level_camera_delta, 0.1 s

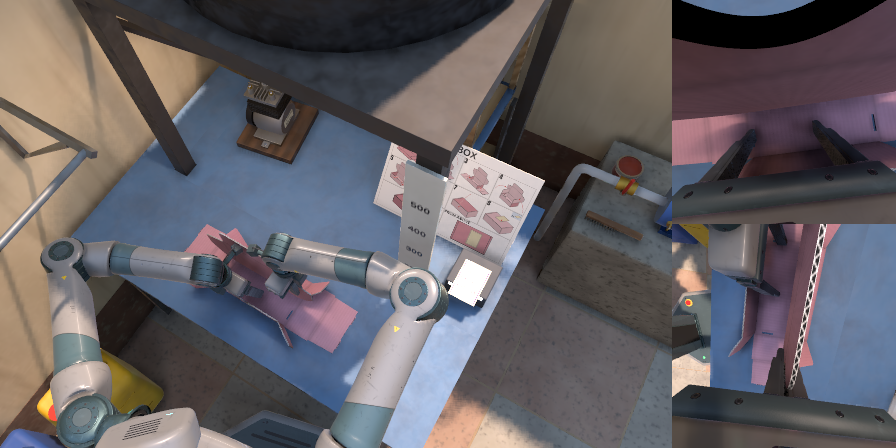R -202 1419 513, 1 100 2, 52 -2 85, 2. L -372 1530 571, 13 97 22, 85 0 -53, 104. Base. Camera 1548, -6 89 44, 100 7 0

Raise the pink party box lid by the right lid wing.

R505487510497500501498 L500509501500497500500 B500500500
